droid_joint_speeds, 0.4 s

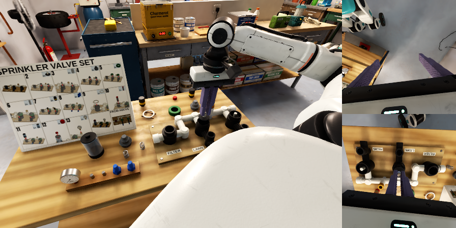R joints 105 100 -93 121 93 -101 61, 298 -465 125, 1 0 -100, 64 77 0, 10. L joints 1 122 19 95 125 -105 15, 345 440 338, 0 0 -100, 0 100 0, 128. Torso joints 372. Base. Head -50 42. Camera 124 -64 488, 48 -57 -67, -77 -64 0

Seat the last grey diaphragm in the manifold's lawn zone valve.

[-0.04, 0.02, -0.02, 0.02, -0.02, 0.05, 0.00, 1.00, 0.00, 0.00, 0.00, 0.00, 0.00, 0.00, 0.00, 0.00, 0.000, 0.000, 0.000, 0.000, 0.00, 0.00]
